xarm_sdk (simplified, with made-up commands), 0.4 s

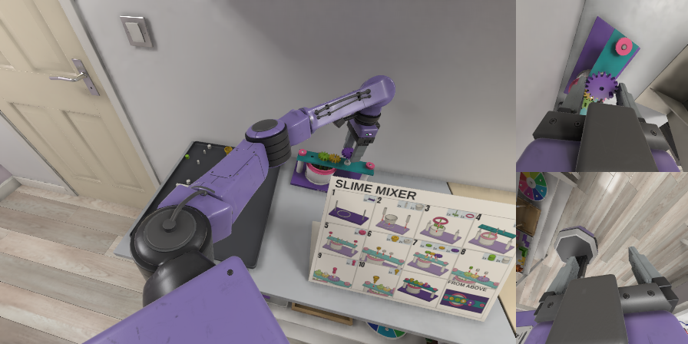R 347 -376 240, 0 0 -100, 0 -100 0, 94. L 656 383 154, 0 0 -100, -49 -87 0, 58. Base. Head 58 46. Camera 92 69 647, 37 59 -72, 85 -53 0
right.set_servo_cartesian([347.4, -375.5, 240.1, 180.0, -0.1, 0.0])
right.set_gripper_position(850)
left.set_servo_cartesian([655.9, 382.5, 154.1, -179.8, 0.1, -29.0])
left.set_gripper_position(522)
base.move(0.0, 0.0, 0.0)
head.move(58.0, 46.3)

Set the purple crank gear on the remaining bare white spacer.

right.set_servo_cartesian([347.4, -375.7, 239.7, 180.0, 0.0, 0.0])
left.set_servo_cartesian([654.8, 381.4, 146.7, -179.9, 0.1, -29.1])
left.set_gripper_position(410)
base.move(0.0, 0.1, 0.0)
head.move(57.9, 46.3)
